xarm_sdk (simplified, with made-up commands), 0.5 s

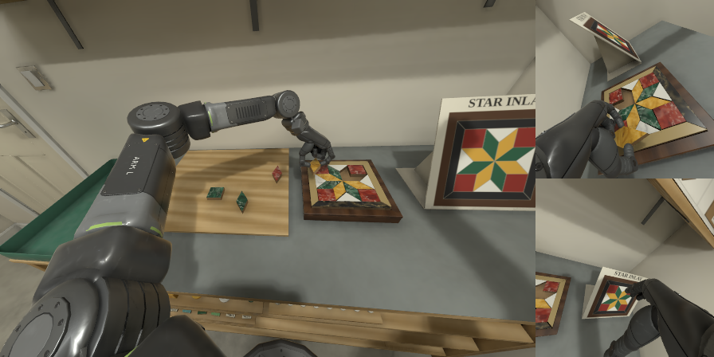R 600 -116 1229, 0 0 -100, 100 0 0, 96, tips 15 -12 123, 21 106 124, 4 106 125, -13 107 122, -28 104 102. L 587 222 920, -12 -4 -99, -65 76 5, 18, tips 18 -23 107, 17 -68 108, 7 -45 62, -10 -42 56, -22 -42 51. Base. Head 36 35. Camera 135 53 1292, 58 48 -66, 58 -81 -8
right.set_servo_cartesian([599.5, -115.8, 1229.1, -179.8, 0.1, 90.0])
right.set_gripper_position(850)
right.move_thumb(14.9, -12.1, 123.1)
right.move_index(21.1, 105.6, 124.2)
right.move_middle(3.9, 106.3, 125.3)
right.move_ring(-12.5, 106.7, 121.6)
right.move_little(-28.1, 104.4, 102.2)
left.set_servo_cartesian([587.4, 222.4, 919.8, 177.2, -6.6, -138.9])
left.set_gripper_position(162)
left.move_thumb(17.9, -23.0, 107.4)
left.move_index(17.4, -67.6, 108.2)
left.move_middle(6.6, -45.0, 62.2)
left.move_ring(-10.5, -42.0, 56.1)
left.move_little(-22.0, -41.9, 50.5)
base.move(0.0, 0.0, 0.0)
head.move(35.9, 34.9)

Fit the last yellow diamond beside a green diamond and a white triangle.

right.set_servo_cartesian([600.0, -117.0, 1228.3, -179.7, 0.1, 90.0])
left.set_servo_cartesian([644.8, 142.2, 903.4, 176.3, -9.8, -148.9])
left.set_gripper_position(26)
left.move_thumb(16.9, -34.0, 102.5)
left.move_index(19.3, -55.9, 103.4)
left.move_middle(6.6, -45.1, 62.2)
left.move_ring(-10.7, -42.2, 56.0)
left.move_little(-21.3, -41.0, 50.9)
